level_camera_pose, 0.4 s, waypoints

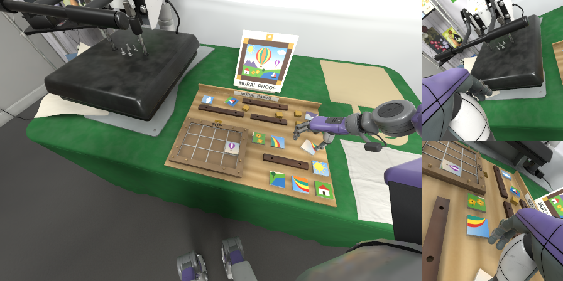R 359 468 300, 0 100 0, -74 0 67, 62, tips 15 8 125, 24 86 126, 6 85 125, -10 41 66. L -303 111 120, 0 100 0, 28 0 -96, 96, tips 15 12 123, 21 -106 124, 4 -106 125, -13 -107 122. Base. Head -16 57. Camera 519, 0 84 55, 100 0 0
R590617325500600500426500567062t500500500i500500500m500500500r500500500 L424528280500600500528500404096t500500500i500500500m500500500r500500500 B500500500 E500500

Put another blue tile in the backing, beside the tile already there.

R599619325500600500429500571062
